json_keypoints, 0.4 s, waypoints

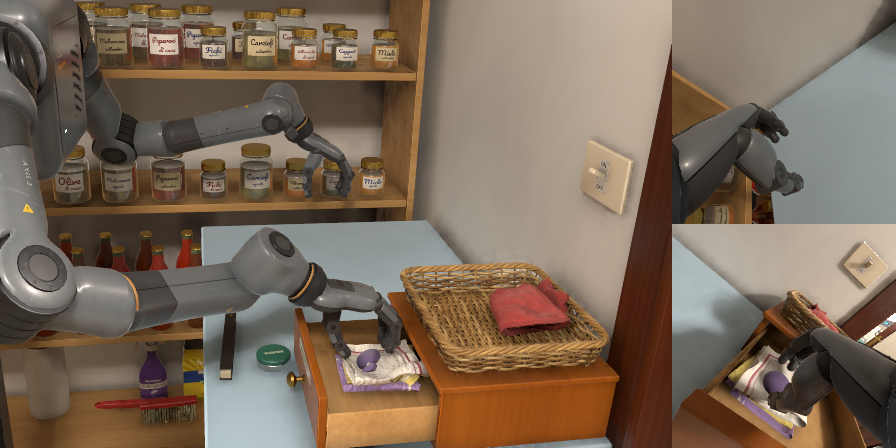R 563 -206 65, 28 2 -96, 96 7 28, 45, tips 16 16 124, 26 78 125, 6 77 125, -15 78 121. L 586 343 126, 0 -1 -100, -99 -12 1, 62, tips 17 -7 123, 27 -86 124, 6 -86 125, -16 -86 121. Base. Camera 342 -1144 630, 17 92 -36, 99 -16 4
{"right": {"points": [530.3, -207.9, 180.5, 532.1, -208.2, 56.1, 594.7, -203.6, 74.2], "thumb": [16.4, 15.8, 123.5], "index": [26.3, 77.7, 124.8], "middle": [5.6, 77.5, 124.8], "ring": [-15.4, 78.0, 120.9]}, "left": {"points": [586.9, 344.6, 246.1, 545.5, 338.5, 126.3, 627.3, 348.4, 125.9], "thumb": [17.1, -7.3, 123.4], "index": [27.2, -86.1, 124.4], "middle": [5.6, -86.3, 124.6], "ring": [-16.1, -86.3, 121.0]}, "base": [0.0, 0.0, 0.000]}

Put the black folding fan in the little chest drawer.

{"right": {"points": [527.1, -203.2, 246.1, 521.0, -204.1, 121.8, 585.2, -199.4, 136.1], "thumb": [16.5, 15.3, 123.5], "index": [26.2, 78.2, 124.8], "middle": [5.6, 77.0, 124.7], "ring": [-15.2, 78.5, 120.9]}, "left": {"points": [586.8, 344.7, 246.3, 545.5, 338.6, 126.5, 627.2, 348.4, 126.1], "thumb": [17.3, -7.3, 123.4], "index": [26.8, -86.4, 124.4], "middle": [5.6, -86.7, 124.6], "ring": [-15.8, -86.7, 121.0]}}
